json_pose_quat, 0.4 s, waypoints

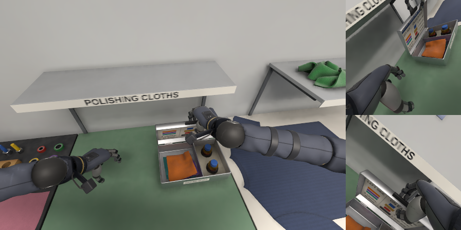R 557 -88 275, 40 12 -91, 87 26 41, 33, tips 15 22 125, 24 71 126, 6 71 125, -10 40 66, -21 39 59. L 415 242 173, 8 -4 -100, -90 43 -9, 70, tips 15 -4 124, 24 -90 125, 6 -89 125, -10 -41 66, -21 -39 60. Head 0 43. Camera 133 0 720, 73 0 -68, 0 -100 0
{"right": {"position": [0.557, -0.088, 0.275], "rotation": [0.126, 0.585, 0.783, 0.170], "gripper": 0.033, "thumb": [0.015, 0.022, 0.125], "index": [0.024, 0.071, 0.126], "middle": [0.006, 0.071, 0.125], "ring": [-0.010, 0.040, 0.066], "little": [-0.021, 0.039, 0.059]}, "left": {"position": [0.415, 0.242, 0.173], "rotation": [0.021, -0.534, 0.844, -0.040], "gripper": 0.070, "thumb": [0.015, -0.004, 0.124], "index": [0.024, -0.090, 0.125], "middle": [0.006, -0.089, 0.125], "ring": [-0.010, -0.041, 0.066], "little": [-0.021, -0.039, 0.060]}, "head": [0.000, 0.750]}

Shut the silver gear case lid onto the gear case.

{"right": {"position": [0.552, -0.089, 0.272], "rotation": [0.129, 0.584, 0.782, 0.172], "thumb": [0.015, 0.022, 0.124], "index": [0.024, 0.070, 0.126], "little": [-0.021, 0.039, 0.060]}, "left": {"rotation": [0.021, -0.534, 0.845, -0.040], "middle": [0.006, -0.090, 0.125], "little": [-0.021, -0.039, 0.059]}}
